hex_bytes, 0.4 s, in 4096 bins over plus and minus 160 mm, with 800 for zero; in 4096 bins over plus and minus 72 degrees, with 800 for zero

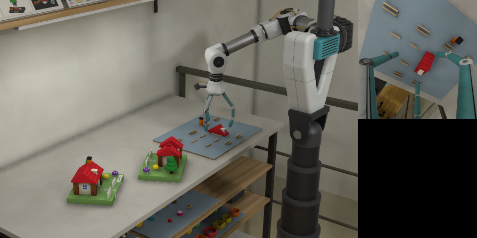R 158 936 2285, 0 100 0, 60 0 80, 117, tips 0 -65 200, 56 32 199, -56 33 199. Base. Camera 1001, 0 37 93, 100 0 0

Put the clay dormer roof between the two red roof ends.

81080195F80080080053F800800800800800800800800800800800800
